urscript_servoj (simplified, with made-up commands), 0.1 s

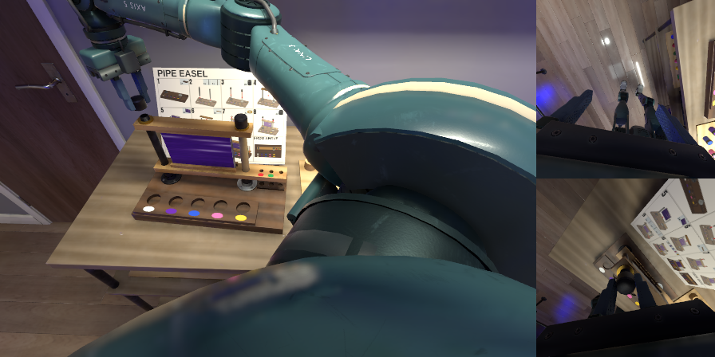R joints 95 33 -87 50 -90 98 -163, 607 -313 294, -1 0 -100, -1 -100 0, 31. L joints 105 50 -86 118 -74 99 -110, 376 180 337, 0 0 -100, 0 -100 0, 110. Torso joints 501. Base. Head -56 48. Camera 73 -65 587, 37 -55 -74, -83 -56 0
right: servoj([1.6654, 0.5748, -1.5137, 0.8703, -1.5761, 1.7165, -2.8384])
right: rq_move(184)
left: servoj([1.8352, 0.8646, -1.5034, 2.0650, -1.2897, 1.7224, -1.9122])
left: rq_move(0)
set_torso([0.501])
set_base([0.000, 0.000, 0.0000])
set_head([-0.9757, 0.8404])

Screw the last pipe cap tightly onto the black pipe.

right: servoj([1.6556, 0.5796, -1.5143, 0.8825, -1.5776, 1.7068, -2.8308])
right: rq_move(254)
